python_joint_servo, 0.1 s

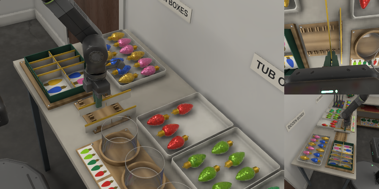R joints 21 48 98 0 34 -21, 457 -222 847, 0 0 -100, 0 -100 0, 2. Torso joints 490. Base. Camera 54 -1092 1722, 42 62 -66, 85 -53 4
arm.servo_j([0.367, 0.836, 1.704, 0.004, 0.598, -0.371])
arm.gripper.move(0.002)
torso.move(0.490)
base.move(0.000, 0.000, 0.000)

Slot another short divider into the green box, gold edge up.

arm.servo_j([0.284, 0.773, 1.769, -0.003, 0.608, -0.282])
arm.gripper.move(0.000)
